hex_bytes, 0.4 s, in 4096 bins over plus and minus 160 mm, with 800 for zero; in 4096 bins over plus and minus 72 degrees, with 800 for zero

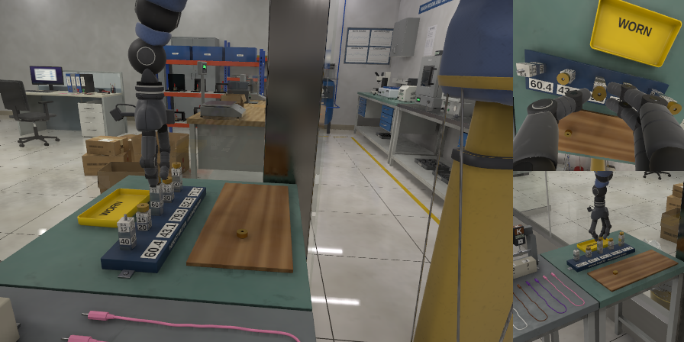R -233 244 712, -1 100 0, -10 0 100, 27, tips 0 -25 176, 15 24 178, -15 24 178. Base. Camera 373, 1 31 95, 100 -3 0

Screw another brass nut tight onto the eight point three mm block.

7E98197F77FE7FF32FD3B800800800800800800800800800800800800
